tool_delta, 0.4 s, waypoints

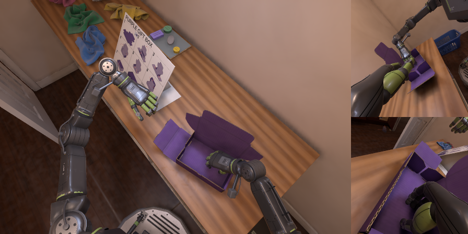R 173 888 197, 1 100 1, -81 0 58, 32, tips 14 21 125, 21 68 125, 4 67 125, -13 68 121, -27 70 109. L -131 739 403, 21 97 -15, -79 26 55, 0, tips 65 -96 79, 23 -81 105, 5 -84 111, -13 -78 106, -32 -68 91. Base. Camera 1666, 0 89 45, 100 0 0

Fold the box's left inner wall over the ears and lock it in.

R503502517499501500475t505521496i500499500m500501500l500500500 L497502502500500500500t500500500i500500500m500499500r499499501l500500500 B500500500
